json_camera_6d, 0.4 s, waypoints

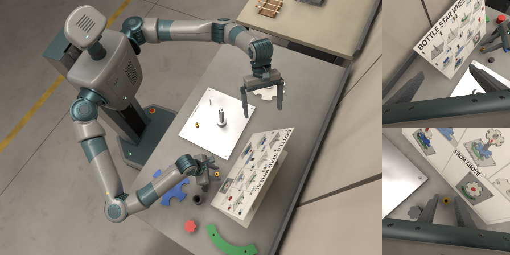R 123 223 1170, 55 28 79, 12 91 -40, 44. L 297 -69 1004, 20 78 59, -97 24 2, 128. Base. Camera 1204, -12 -40 -91
{"right": {"position": [0.123, 0.223, 1.170], "rotation": [0.827, -0.314, -0.467, 0.116, 0.907, -0.404], "gripper": 0.044}, "left": {"position": [0.297, -0.069, 1.004], "rotation": [0.122, 0.576, -0.808, -0.971, 0.237, 0.022], "gripper": 0.128}, "base": [0.000, 0.000, 0.000]}

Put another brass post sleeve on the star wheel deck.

{"right": {"position": [0.125, 0.228, 1.182], "rotation": [0.826, -0.314, -0.468, 0.116, 0.907, -0.404], "gripper": 0.044}, "left": {"position": [0.297, -0.069, 1.004], "rotation": [0.122, 0.576, -0.808, -0.971, 0.237, 0.023], "gripper": 0.128}, "base": [0.000, 0.000, 0.000]}
